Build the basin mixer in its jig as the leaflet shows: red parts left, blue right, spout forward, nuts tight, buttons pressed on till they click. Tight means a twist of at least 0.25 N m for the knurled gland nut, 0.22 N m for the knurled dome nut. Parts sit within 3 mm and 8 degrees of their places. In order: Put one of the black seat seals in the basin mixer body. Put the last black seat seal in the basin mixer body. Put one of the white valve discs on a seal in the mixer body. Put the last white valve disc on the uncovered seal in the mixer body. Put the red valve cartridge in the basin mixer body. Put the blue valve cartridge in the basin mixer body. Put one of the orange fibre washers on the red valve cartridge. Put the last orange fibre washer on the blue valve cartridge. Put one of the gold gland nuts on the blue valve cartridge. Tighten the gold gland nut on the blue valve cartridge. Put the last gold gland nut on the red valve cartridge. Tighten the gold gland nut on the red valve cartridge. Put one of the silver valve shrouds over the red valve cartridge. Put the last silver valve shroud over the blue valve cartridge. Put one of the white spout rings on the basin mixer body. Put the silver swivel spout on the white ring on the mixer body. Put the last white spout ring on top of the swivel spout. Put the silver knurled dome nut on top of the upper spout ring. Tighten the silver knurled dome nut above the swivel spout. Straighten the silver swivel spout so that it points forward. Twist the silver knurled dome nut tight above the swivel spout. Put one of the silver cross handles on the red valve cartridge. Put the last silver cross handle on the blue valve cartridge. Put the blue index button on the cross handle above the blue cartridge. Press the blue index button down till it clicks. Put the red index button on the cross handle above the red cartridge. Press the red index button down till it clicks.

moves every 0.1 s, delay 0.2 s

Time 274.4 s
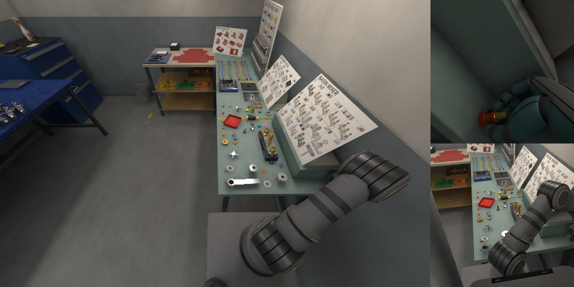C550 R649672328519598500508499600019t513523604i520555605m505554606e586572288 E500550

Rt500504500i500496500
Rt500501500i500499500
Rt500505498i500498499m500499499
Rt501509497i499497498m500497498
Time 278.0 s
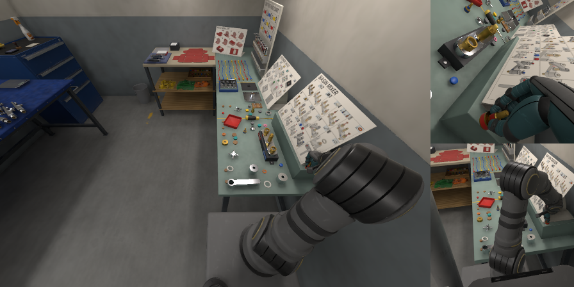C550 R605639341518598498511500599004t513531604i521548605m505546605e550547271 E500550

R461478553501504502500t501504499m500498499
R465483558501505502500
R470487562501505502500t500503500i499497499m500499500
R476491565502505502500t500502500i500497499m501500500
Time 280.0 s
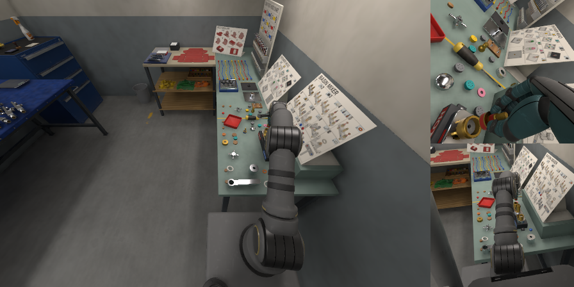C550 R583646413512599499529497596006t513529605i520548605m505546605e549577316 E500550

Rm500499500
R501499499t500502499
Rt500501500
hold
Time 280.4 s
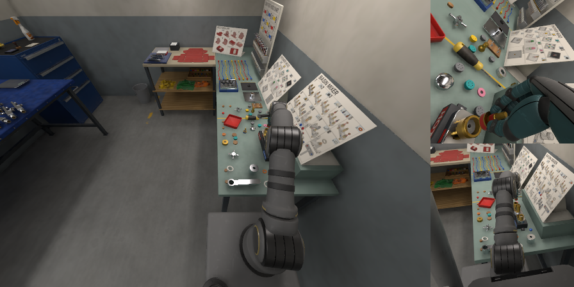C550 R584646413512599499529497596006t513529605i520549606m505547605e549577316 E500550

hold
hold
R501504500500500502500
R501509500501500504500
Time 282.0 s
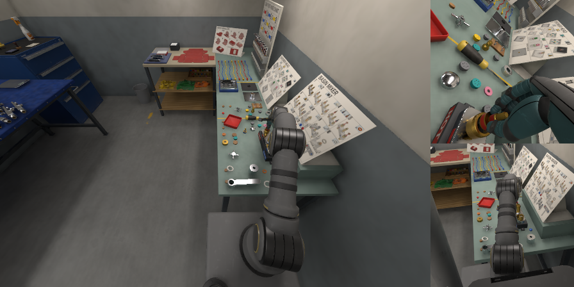C550 R584653413505600501529497596006t513528605i520547604m505546605e553580318 E500550

R500506498m500498499
R500500498t502506498m500499499
R501497498
R500497498
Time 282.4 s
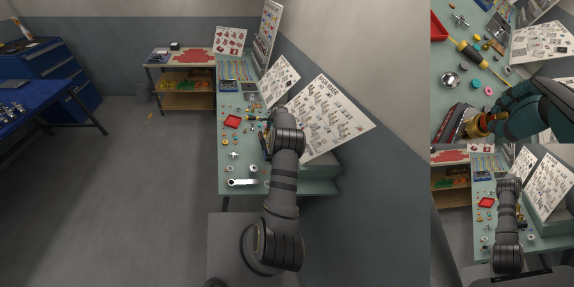C550 R584653413505600501529498596005t513529604i520548605m506546605e553579317 E500550

R500498499i500497499m500497499
R500501499t500504499i500497500m500498500
R500504500
R500506500
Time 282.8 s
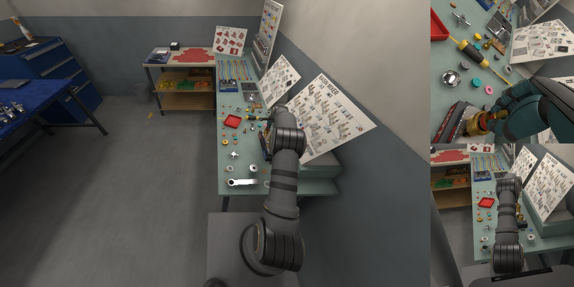C550 R584652412505600500529499596005t514529604i520549605m506546605e553579317 E500550

R500506500
R501507499t500503499i499498499
Rm500500499
Rt500502499
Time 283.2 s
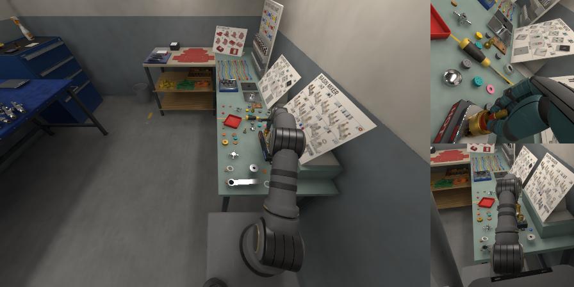C550 R584655412505600500529499596005t514529604i520549606m506546605e553580317 E500550

R500501500i500499500
Ri500498499
R500500500t500504499i499497499m500499500
hold
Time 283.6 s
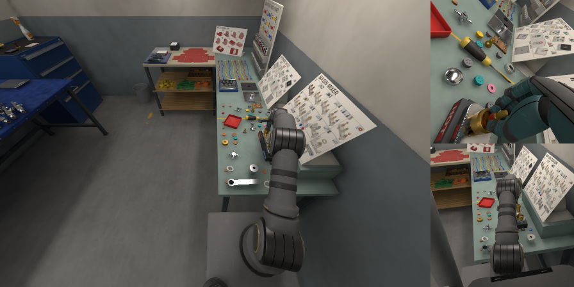C550 R584655412505600500529499596006t514529604i520549606m506546605e553580317 E500550

Ri499497499
Rt500501500i500499500
Rt500499500i501500500m500501500
Rt500498500i500502500m500502500
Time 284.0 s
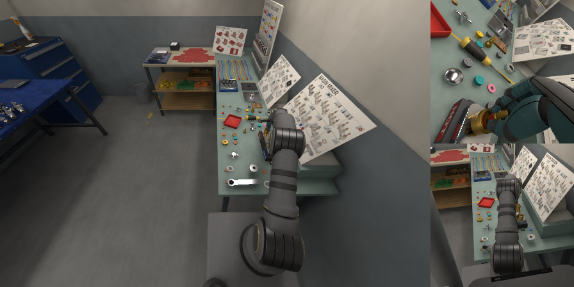C550 R584655412505600500529499596006t514529604i520549606m506546605e553580317 E500550

Rt500498500i500503500m500503500
Rt500497500i500503500m500503500
Rt500497500i500505500m500506500
Ri500503500
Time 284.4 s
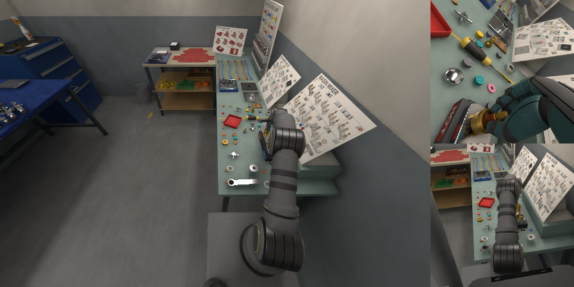C550 R584655412505600500529499596011t513526604i520552606m506549605e553580317 E500550

Rm500504500
hold
R500499500t499500500
R500495500
R500489500
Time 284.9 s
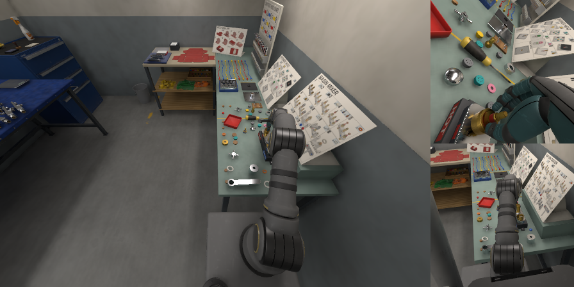C550 R584655412505600500529499596017t513524604i520554606m506554605e553580317 E500550

R501482500
R501477500
R501474500
R500474500
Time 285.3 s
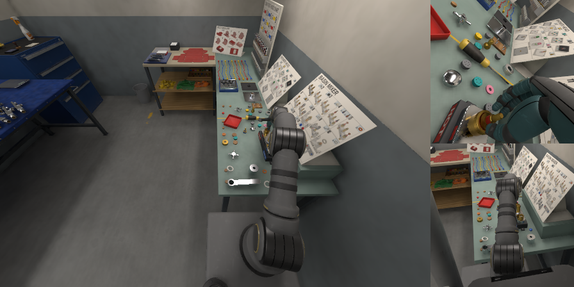C550 R584652412505600500529499596017t512524604i520554606m506554605e553578316 E500550

R500482500
hold
hold
hold
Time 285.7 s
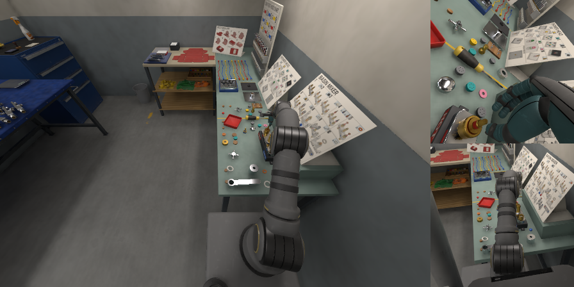C550 R584644412505600500529499596017t512524604i520554606m506554605e552576315 E500550

hold
R494497502t500498500i500502500m500502500
R486496506
R472501512500499501500
R460509518500498502500
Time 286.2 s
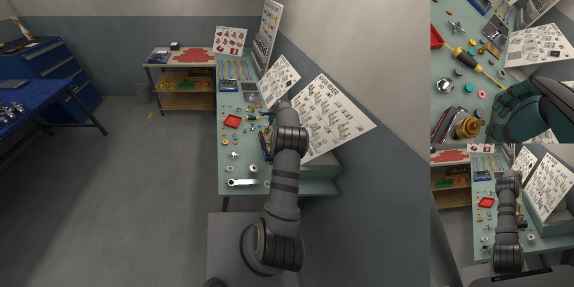C550 R583644413505600500529499596019t512524604i520555606m506555605e551576315 E500550

R450519522500497503500
R446526524500497503500
R447531523
R453533521500498502500
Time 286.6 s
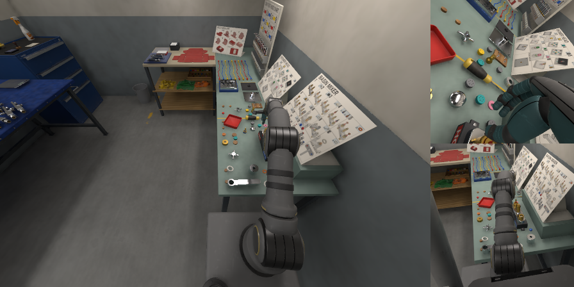C550 R567648419502600500527500596021t512522604i520556606m506556605e546582319 E500550

R464530516501498502500
R476525510
R488516505
hold
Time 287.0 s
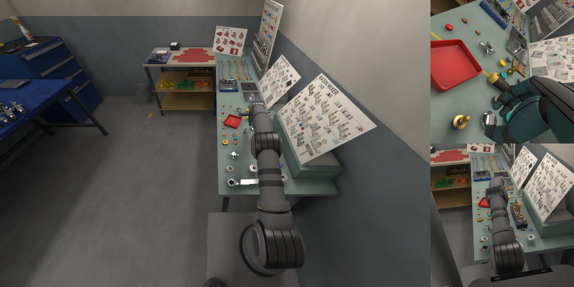C550 R555657425501600499525500597021t512522604i520556606m506556605e541592323 E500550

hold
hold
hold
R500509499
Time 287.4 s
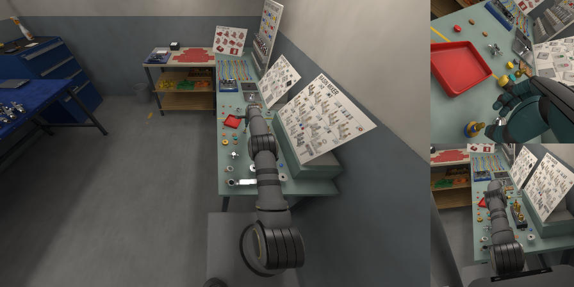C550 R553661426500600500525500597021t512522604i520556606m506556605e541594324 E500550

R500518499
R500525498
R500525499
R501522499
R501518500
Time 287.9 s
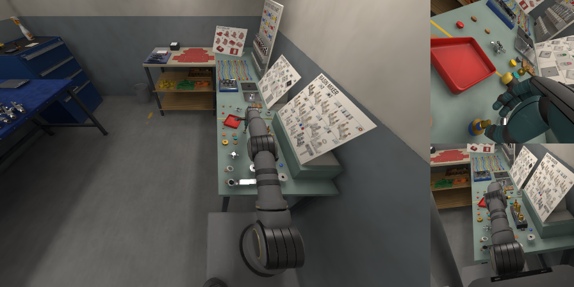C550 R553666425500600500525500597021t512522604i520556606m506556605e541596325 E500550

R501512500
hold
hold
hold
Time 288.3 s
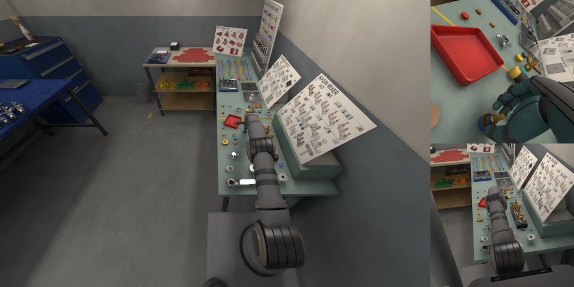C550 R553672425500600500525500597021t512522604i520556606m506556605e541600325 E500550

R500499500t500503500i500496500m500498500
Rt500505500i500494500m500496500
Rt500505500i500494499m500496500
Rt500504500i499495499m500495500
